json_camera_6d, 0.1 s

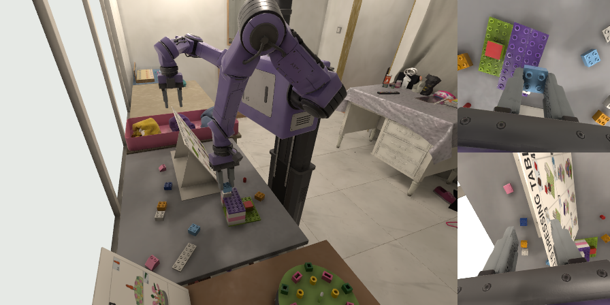R -233 -206 947, 0 85 53, 97 -12 21, 47. L -10 115 808, 7 93 35, -92 20 -33, 30. Base. Camera 667, 0 -85 -53
{"right": {"position": [-0.233, -0.206, 0.947], "rotation": [-0.240, -0.511, 0.825, 0.971, -0.124, 0.206], "gripper": 0.047}, "left": {"position": [-0.010, 0.115, 0.808], "rotation": [0.375, 0.300, -0.877, -0.924, 0.196, -0.328], "gripper": 0.030}, "base": [0.000, 0.000, 0.000]}

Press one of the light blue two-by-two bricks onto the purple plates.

{"right": {"position": [-0.234, -0.205, 0.948], "rotation": [-0.240, -0.510, 0.826, 0.971, -0.124, 0.205], "gripper": 0.047}, "left": {"position": [-0.001, 0.133, 0.817], "rotation": [0.235, 0.324, -0.916, -0.970, 0.130, -0.203], "gripper": 0.000}, "base": [0.000, 0.000, 0.000]}
